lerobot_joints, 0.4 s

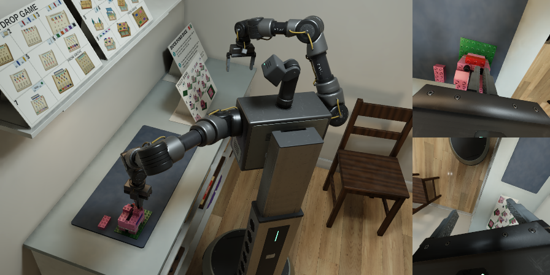R joints 155 -14 -132 84 -26 67 -155, 453 60 1299, 0 0 -100, 0 100 0, 110. L joints 70 134 -113 122 -51 -6 -140, 7 612 912, 0 0 -100, -53 -85 0, 8. Torso joints 788. Base. Camera -1102 649 2266, 73 -21 -66, -22 -97 6
{"right_j1.pos": 154.6, "right_j2.pos": -14.0, "right_j3.pos": -132.3, "right_j4.pos": 83.9, "right_j5.pos": -25.7, "right_j6.pos": 66.9, "right_j7.pos": -155.4, "right_grip.pos": 100, "left_j1.pos": 69.6, "left_j2.pos": 134.1, "left_j3.pos": -112.6, "left_j4.pos": 121.7, "left_j5.pos": -50.7, "left_j6.pos": -5.9, "left_j7.pos": -139.5, "left_grip.pos": 8, "t1.pos": 788.5, "forward.pos": 0.0, "left.pos": 0.0, "turn_left.pos": 0.0}

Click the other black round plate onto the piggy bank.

{"right_j1.pos": 154.6, "right_j2.pos": -14.0, "right_j3.pos": -132.3, "right_j4.pos": 83.9, "right_j5.pos": -25.7, "right_j6.pos": 66.9, "right_j7.pos": -155.3, "right_grip.pos": 100, "left_j1.pos": 69.8, "left_j2.pos": 134.1, "left_j3.pos": -112.9, "left_j4.pos": 121.2, "left_j5.pos": -50.5, "left_j6.pos": -5.8, "left_j7.pos": -140.1, "left_grip.pos": 0, "t1.pos": 788.5, "forward.pos": 0.0, "left.pos": 0.0, "turn_left.pos": 0.0}
